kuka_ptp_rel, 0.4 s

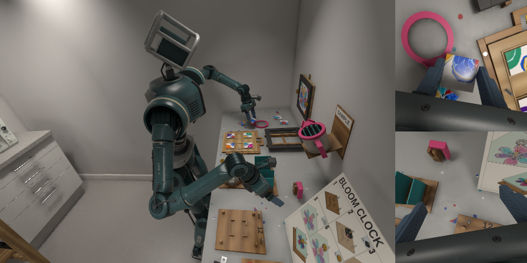R joints -2 45 14 123 -122 85 -8, 432 -342 162, 53 24 -82, 42 -91 0, 110. L joints 55 80 -78 115 -107 56 4, 402 349 77, 24 -14 -96, -54 -84 -1, 49. Torso joints 487. Base. Camera 353 -852 751, -24 82 -52, 97 18 -16

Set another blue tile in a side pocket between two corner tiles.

L: PTP_REL {A1 -3.58, A2 1.53, A3 -1.05, A4 7.97, A5 8.35, A6 -6.00, A7 -33.18}
L: GRIP(46.8)
